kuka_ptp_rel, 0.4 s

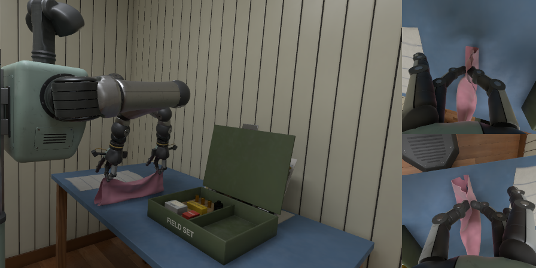R joints 98 0 -106 110 -57 2 114, 344 140 919, -8 26 -96, 9 96 26, 0, tips 0 -6 145, 23 78 145, 0 10 145, -23 78 145. L joints 106 7 -126 80 -70 11 -112, 608 121 921, 12 24 -96, -5 -97 -25, 0, tips 0 5 145, 23 -85 142, 0 -11 146, -23 -87 141. Torso joints 747. Base. Camera -175 -929 1266, 71 70 -11, 70 -71 7

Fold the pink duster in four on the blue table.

R: PTP_REL {A1 -0.62, A2 2.87, A3 -1.37, A4 2.48, A5 0.02, A6 -0.61, A7 -2.46}
L: PTP_REL {A1 -1.72, A2 -2.31, A3 0.52, A4 -2.73, A5 0.16, A6 0.41, A7 1.54}
